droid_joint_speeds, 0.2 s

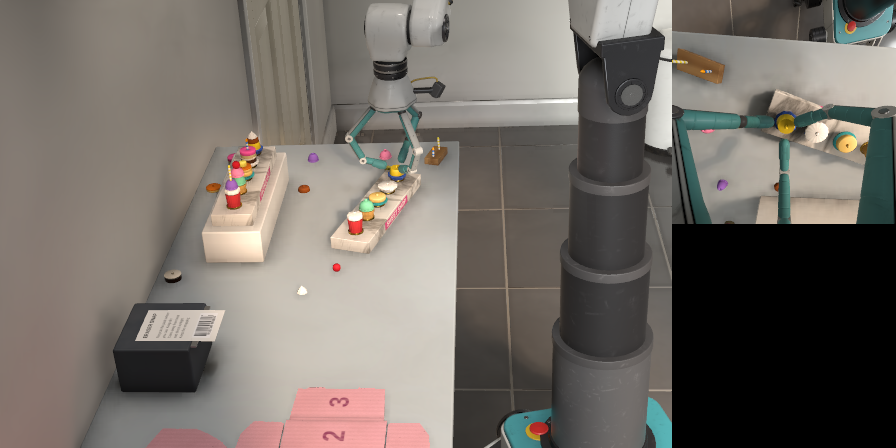R joints 30 80 -89 129 38 -56 17, 267 -360 23, 0 0 -100, 66 75 0, 30, tips 0 -21 166, 19 11 167, -19 11 166. Torso joints 492. Base. Camera 589 1445 964, -10 -87 -49, -99 15 -8

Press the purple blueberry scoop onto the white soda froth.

[0.21, 0.16, 0.16, -0.14, 0.52, 0.04, -0.42, 0.82, 0.000, -0.002, 0.005, -0.002, -0.001, 0.006, -0.002, -0.002, 0.005, 0.000, 0.000, 0.000, 0.00]
